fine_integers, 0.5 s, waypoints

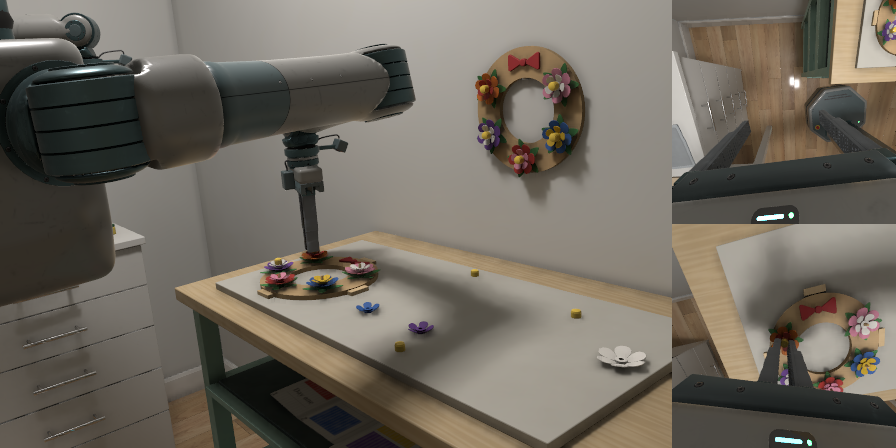R 603 96 62, 0 0 -100, -46 -89 0, 13. L 353 475 274, 0 0 -100, 0 -100 0, 128. Base. Camera -174 -881 401, 64 73 -23, 74 -67 -9
60341,9575,6214,30528,-7399,-15,1339,35262,47491,27368,31395,0,-32,12800,0,0,0

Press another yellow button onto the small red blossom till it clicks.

60341,9575,5014,30508,-7400,-7,0,35288,47494,27356,31406,1,-16,12800,-14,-52,-1
